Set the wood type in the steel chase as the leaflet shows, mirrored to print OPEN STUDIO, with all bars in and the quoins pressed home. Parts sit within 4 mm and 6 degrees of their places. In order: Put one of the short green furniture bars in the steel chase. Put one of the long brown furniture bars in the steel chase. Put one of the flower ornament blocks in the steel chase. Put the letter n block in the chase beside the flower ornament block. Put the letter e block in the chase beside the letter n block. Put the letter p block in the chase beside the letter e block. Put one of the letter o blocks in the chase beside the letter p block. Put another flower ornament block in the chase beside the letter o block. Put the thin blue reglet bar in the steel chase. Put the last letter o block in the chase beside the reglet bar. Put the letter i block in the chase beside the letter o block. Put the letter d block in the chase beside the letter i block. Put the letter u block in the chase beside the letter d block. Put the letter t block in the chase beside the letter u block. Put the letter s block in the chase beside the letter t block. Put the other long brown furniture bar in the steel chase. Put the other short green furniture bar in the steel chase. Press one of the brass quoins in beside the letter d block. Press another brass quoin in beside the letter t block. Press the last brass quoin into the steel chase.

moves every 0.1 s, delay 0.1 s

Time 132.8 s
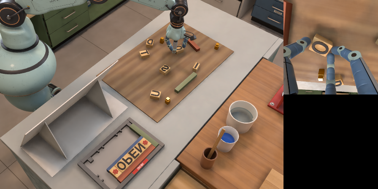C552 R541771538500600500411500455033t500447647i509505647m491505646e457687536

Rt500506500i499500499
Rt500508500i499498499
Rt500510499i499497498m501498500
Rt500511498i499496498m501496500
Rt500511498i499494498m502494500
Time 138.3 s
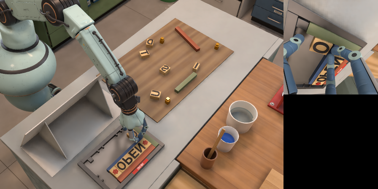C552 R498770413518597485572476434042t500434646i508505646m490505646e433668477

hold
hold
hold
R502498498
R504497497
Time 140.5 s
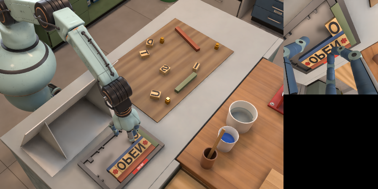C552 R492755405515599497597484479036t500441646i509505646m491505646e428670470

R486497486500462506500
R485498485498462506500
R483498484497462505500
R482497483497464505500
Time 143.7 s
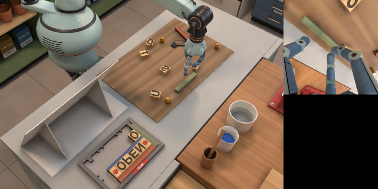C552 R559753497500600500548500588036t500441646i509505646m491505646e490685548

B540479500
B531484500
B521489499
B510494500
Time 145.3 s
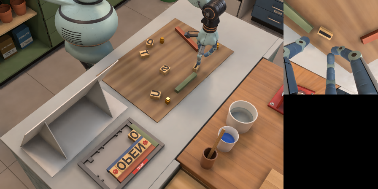C552 R572758515500600500548500588036t500441646i509505646m491505646e506674567

hold
hold
hold
R500514499499500500500
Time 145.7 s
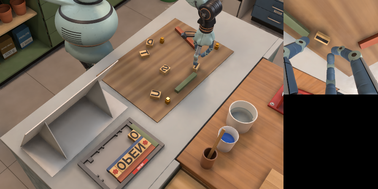C552 R570760517500600500548500588036t500441646i509505646m491505646e505671568

R500526499
R500527499
R501521499
R500512500
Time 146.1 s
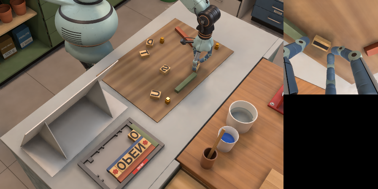C552 R570769516500600500548500588036t500441646i509505646m491505646e507675567

hold
hold
hold
Rt500512500
hold
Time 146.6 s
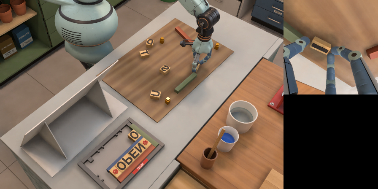C552 R570771516500600499548501588036t500442646i509505646m491505646e507676567

hold
Rt500506500
Rt500508500m500499501
Rt500510500i500498500m500498501
Rt500511500i499497500m501496501
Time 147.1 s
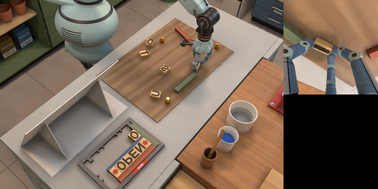C552 R570771516500600499548501588031t500452647i509506647m491507647e507676567

Rt500511499i499495499m501494499
Ri499493499m501493498
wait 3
R503483499500504500500
R505468499501509499500
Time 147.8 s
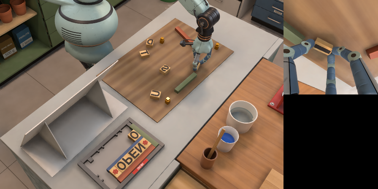C552 R570770516500600500548501588030t500453647i509506648m491506648e507676567

R507471498503521498500
R509483497504533497500
R510493497504538496500
R510496498503539495500
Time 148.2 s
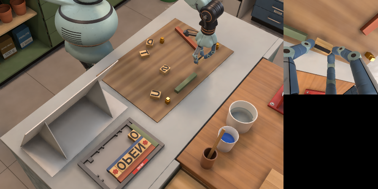C552 R574760515504600503577495563030t500453647i509506648m491506648e506675566

R510497498502539494500
R510498498502539494500
R511499498501539494500
R511501498500540493500
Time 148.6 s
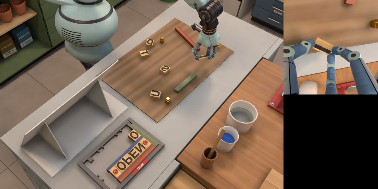C552 R578759515514599501599486509030t500453647i509506648m491506648e505673566

R513500498499539493500
R514500498498536494500
R509501499499522497500
R504500500
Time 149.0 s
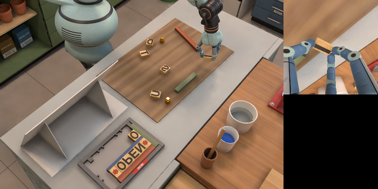C552 R584759514520598491588478458030t500453647i509506648m491506648e506671569

hold
hold
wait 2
B497501499
B490502496
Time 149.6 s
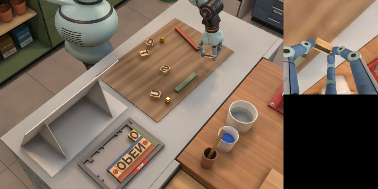C552 R585759513520597490586477455030t500453647i509506648m491506648e506671570

B481503492
B470505488
B461508484
B452510481
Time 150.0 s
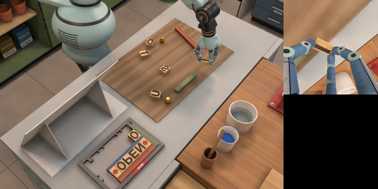C552 R578759504520597490586478453030t500453647i509506648m491506648e501671562

B445511478
B441512476
B437513474
B436513473
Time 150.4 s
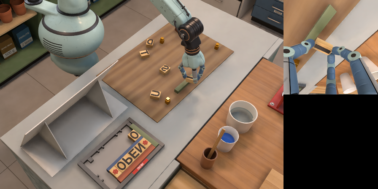C552 R557759475519597488582478448030t500453647i509506648m491506648e484671538

B435513473
B435513473
B438513475
B444512477
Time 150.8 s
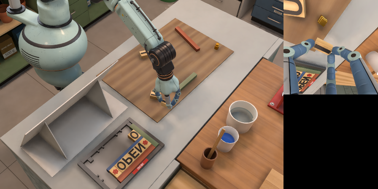C552 R528759441518597487578478441030t500453647i509506648m491506648e460671510

R501500502499500500500 B449510479
R501500501 B456508482
B463507485
B474505489
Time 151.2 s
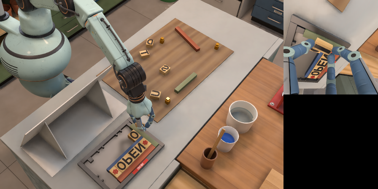C552 R502759417518597485574477436030t500453647i509506648m491506648e439671490

B484503493
B494501497
hold
hold
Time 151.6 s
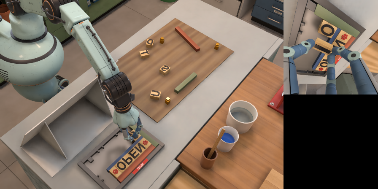C552 R493759408518597485572477435030t500453647i509506648m491506648e432671483

hold
hold
R497507500501500499500
R495513500502499498500
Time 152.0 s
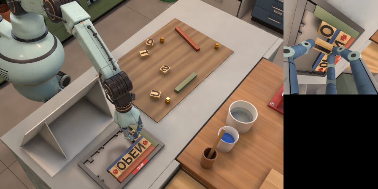C552 R493759409517597485572477435030t500453647i509506648m491506648e432671483

R496510500
hold
hold
hold
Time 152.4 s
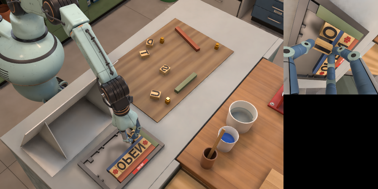C552 R492763409519597487572477435030t500453647i509506648m491506648e432671482

hold
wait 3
R501507501501500500500
R501513501
R501515500501499499500
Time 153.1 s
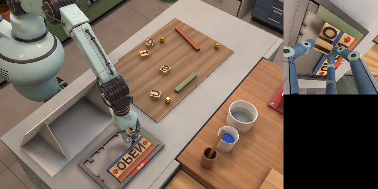C552 R492764409519597487572477435030t500453647i509506648m491506648e432672482

R501513500
R501508501500500500500
R501504501
R502502500
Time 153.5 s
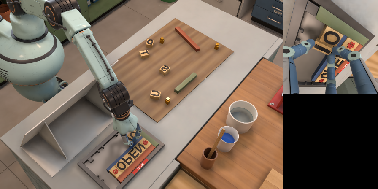C552 R493769409520597488573477435030t500453647i509506648m491506648e432675481

R503501499
Rt500500499i501498498m501498498
Rt500501498i501497497m501497496
Ri502496497
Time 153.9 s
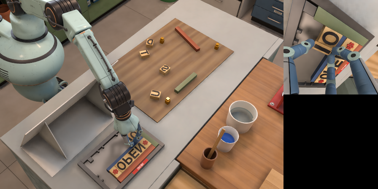C552 R493769409520597488573478435030t500452647i508506647m491506648e433676480

Rt500505498m501496497
Rt500508499i501496499m500496499
Rt500511500i500496501m500496501
Rt500497500i499496502m497498499
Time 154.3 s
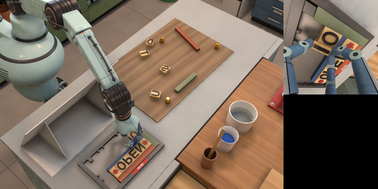C552 R494770409520597488573477435030t500451645i509505645m492505645e433676480

Rt500491500i496495501m496498498
Rt500486498i497495501m494500498
Rt500485498i498497501m497502499
Rt500497500i501502501m501502501
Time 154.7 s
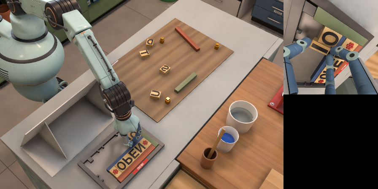C552 R494769409520597488573477435035t500443646i506502647m488503644e433676480

Rt500505501i504506500
Rt500509501i506509500m503501501
Ri506509500
Ri507508499
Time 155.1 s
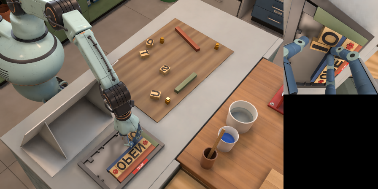C552 R494770409520597488573477435037t500442646i508505647m489506645e433676480

Ri506503500
Rt500500501i500497500m501499501
Rt500499501i497494501
Ri495495500m501499501
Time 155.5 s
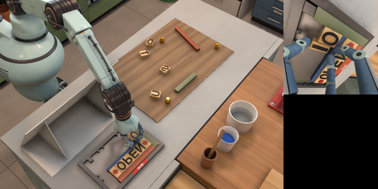C552 R494770409520597488573477435041t500444646i514511646m490506645e433676480

R501499499t500499500i496496500m501499501
R503497498t500499500
R504497497i499499500
R505499496
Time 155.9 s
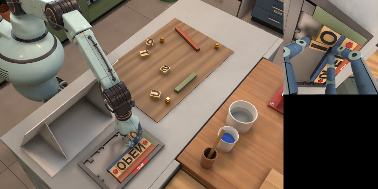C552 R494769408520597488573477435036t500443646i509505647m491505646e433677480

R505500496
hold
hold
hold
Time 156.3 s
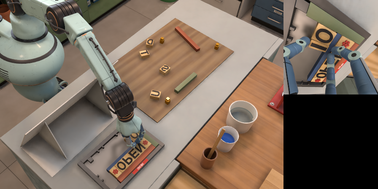C552 R496769407519597488573478435036t500442646i509505647m491505646e433680479

R497498501500501500500
R496496502
R497493502
R499488503
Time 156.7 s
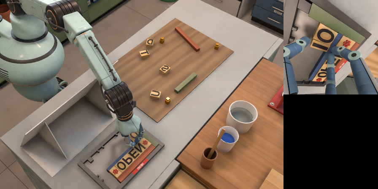C552 R495768407519597488572478435036t500442646i509505647m491505646e433678480

R502479513500497500500
R505472525500493500500
R508478540501488501500
R511488552501484502500
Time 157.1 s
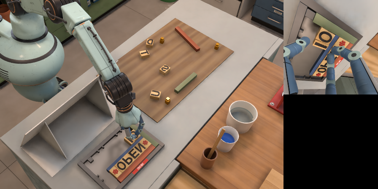C552 R496760413520597489575477438036t500442646i509505647m491505646e433669484

R512496555501481503500
R512498557501478503500
R511499556501477503500
R512499556501475503500
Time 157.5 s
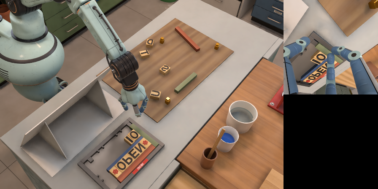C552 R500756437520598495590480462036t500442646i509505647m491505646e435657497

R512500556501474504500
R512500557501472504500
R512500557501471504500
R512500557500471503500
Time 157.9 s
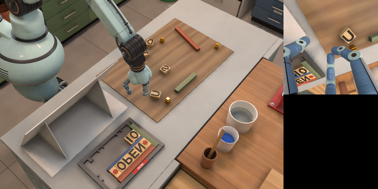C552 R505756462515599502599485500036t500442646i509505647m491505646e438651509

R512500557499471503500
R512500557499471503500
R512500556499471503500
R512500558499471503500
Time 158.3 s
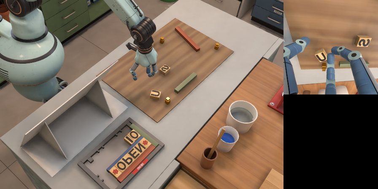C552 R510756487509599505590490542036t500442646i509505647m491505646e441648521

R510499557498472502500
R509499557498473502500
R508500557498474502500
R507499559498475501500
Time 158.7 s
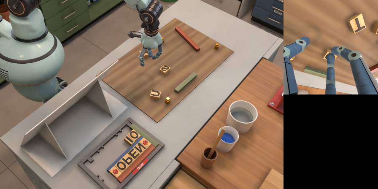C552 R513756513503600504564495576036t500442646i509505647m491505646e443647534

R504499559498477501500
R501499557499480501500
R499500556499483501500
R497502554499486500500
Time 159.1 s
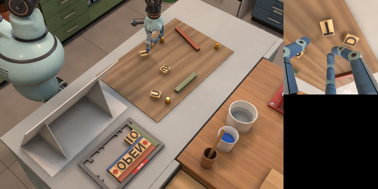C552 R515756538500600501534499594036t500442646i509505647m491505646e443646548

R497508540500491500500
R498513525500496500500
R499510512
hold
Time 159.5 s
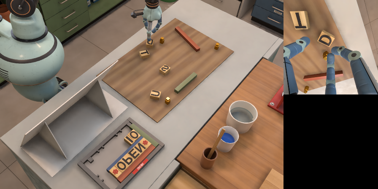C552 R514759556500600500520500598036t500442646i509505647m491505646e443646556

hold
R500500500
R500502500
R501513501
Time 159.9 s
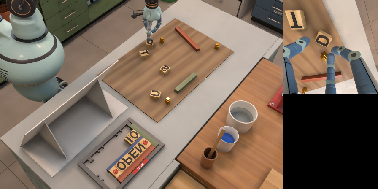C552 R513760557500600500520500598036t500442646i509505647m491505646e443647557

R501525502500499500500
R501527501
R501522500
R500512500
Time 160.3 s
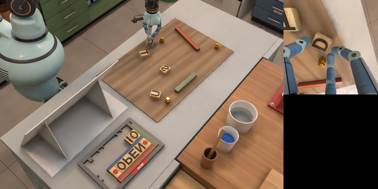C552 R514768558500600500519500598036t500442646i509505647m491505646e447651557

hold
hold
hold
Rt500511500
hold
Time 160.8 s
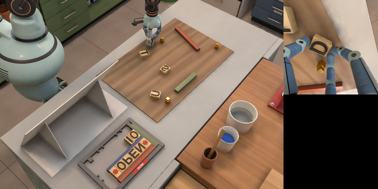C552 R514771558500600500519500598036t500442646i509505647m491505646e448653557

hold
Rt500506500
Rt500508500i500499499
Rt500510500i500498499m501498500
Rt500511499i500496499m501497500
